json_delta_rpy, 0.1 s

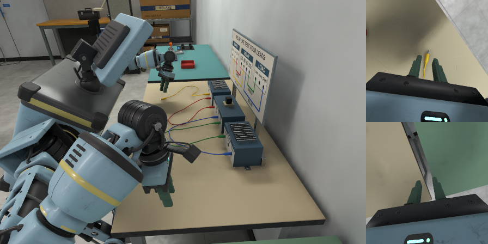R 410 -391 1053, 17 -2 -99, -11 -99 0, 28. L 354 547 920, -27 -20 -94, -60 80 0, 28. Base. Camera 442 -736 1467, 2 85 -53, 100 -4 -3

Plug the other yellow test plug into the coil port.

{"left": {"position": {"x": -0.3, "y": -0.1, "z": -1.2}}}
